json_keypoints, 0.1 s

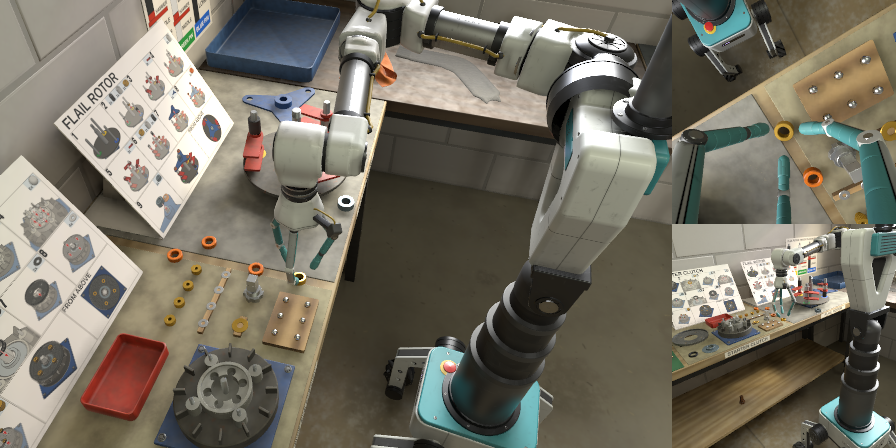R 455 100 843, 0 0 -100, 81 59 0, 43, tips 0 -27 200, 25 14 199, -24 14 199. Base. Camera 234 673 1624, 18 -66 -73, -95 -31 5
{"arm": {"points": [454.8, 100.0, 962.7, 429.4, 81.5, 842.7, 480.4, 118.4, 842.7], "thumb": [0.0, -27.3, 199.6], "index": [24.5, 13.8, 199.2], "middle": [-24.4, 14.0, 199.5]}, "base": [0.0, 0.0, 0.000]}

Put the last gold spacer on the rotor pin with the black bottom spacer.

{"arm": {"points": [454.0, 100.0, 947.1, 439.9, 89.6, 827.1, 468.3, 110.2, 827.1], "thumb": [0.0, -18.4, 196.6], "index": [14.3, 8.3, 196.1], "middle": [-13.7, 7.9, 196.4]}, "base": [0.0, 0.2, 0.000]}
